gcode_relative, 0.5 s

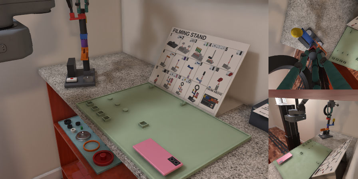R 487 326 1235, -2 1 -100, 90 -44 -2, 30. Camera -2 -810 1386, 52 74 -43, 82 -57 -1

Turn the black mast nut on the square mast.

G91 G1 X0.6 Y-0.1 Z-3.7 A0.0 B0.0 C0.0 S23.1
